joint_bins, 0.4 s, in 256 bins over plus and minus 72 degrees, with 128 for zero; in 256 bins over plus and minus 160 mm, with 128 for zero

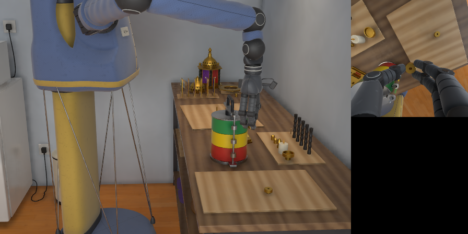R joints 113 58 -121 100 -76 8 -123, 749 -494 204, 1 -1 -100, -30 -95 0, 16, tips 0 -20 177, 15 19 178, -15 17 178. Torso joints 744. Base. Camera 753 -2024 677, -17 94 -29, 98 18 0

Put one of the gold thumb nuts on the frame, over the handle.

139 131 129 146 120 132 140 2 128 128 128 128 128 128 128 128 128 128 128 128 128
